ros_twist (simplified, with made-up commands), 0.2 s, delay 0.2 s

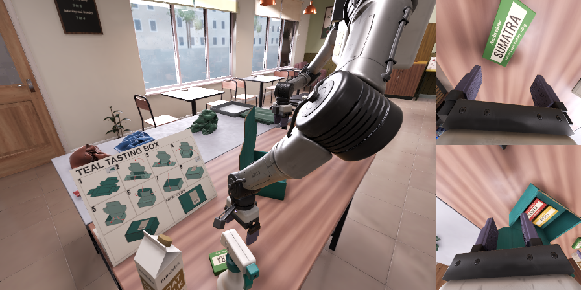R 267 -174 243, 0 0 -100, -69 72 0, 45. L 291 440 95, 2 2 -100, 85 -53 1, 92. Base. Camera 165 884 613, 36 -82 -44, -92 -39 -3

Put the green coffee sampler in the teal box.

right_twist: {linear: {x: 0.000, y: 0.000, z: 0.000}, angular: {x: 0.00, y: 0.00, z: 0.00}}
right_gripper: {position: 0.045}
left_twist: {linear: {x: 0.003, y: 0.030, z: -0.085}, angular: {x: 0.02, y: 0.02, z: -0.21}}
left_gripper: {position: 0.092}
cmd_vel: {linear: {x: 0.000, y: 0.000}, angular: {z: 0.00}}
